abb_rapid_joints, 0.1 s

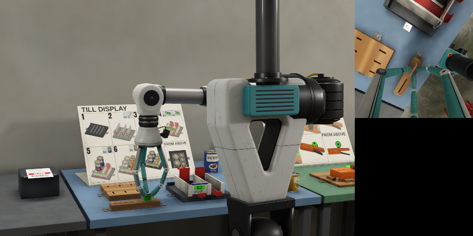R joints 90 14 -88 95 -94 92 86, 451 92 866, -1 0 -100, -100 10 1, 17, tips 0 -15 200, 13 8 199, -12 7 199. Torso joints 292. Base. Camera -892 672 1298, 89 -44 -14, -45 -89 2
MoveAbsJ [90.2,13.7,-87.6,94.6,-94.2,92.0,86.2], vmax, fine, tool0;
g_MoveTo 16.8;
Set_thumb [0.0,-14.9,199.9];
Set_index [12.8,7.7,199.4];
Set_middle [-12.5,7.5,199.5];
Set_torso [292.4];
Set_base [0.0,0.0,0.0];

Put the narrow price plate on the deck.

MoveAbsJ [89.6,13.9,-87.9,94.7,-94.9,91.3,86.2], vmax, fine, tool0;
g_MoveTo 16.6;
Set_thumb [0.0,-14.8,199.9];
Set_index [13.1,8.2,199.4];
Set_middle [-12.1,7.2,199.5];
Set_base [0.1,0.0,0.0];
